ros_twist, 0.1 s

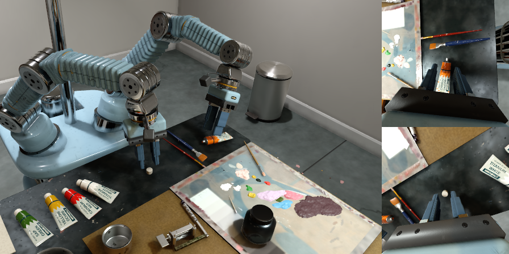R 612 -24 40, 11 3 -99, -24 -97 -6, 28. L 602 206 48, 17 -40 -90, -96 15 -25, 40. Camera 1171 -383 622, -61 54 -58, 62 78 8

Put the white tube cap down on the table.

right_twist: {linear: {x: -0.059, y: -0.018, z: 0.115}, angular: {x: 0.08, y: -0.18, z: 0.01}}
right_gripper: {position: 0.028}
left_twist: {linear: {x: -0.070, y: 0.024, z: 0.105}, angular: {x: 0.04, y: -0.12, z: 0.00}}
left_gripper: {position: 0.040}
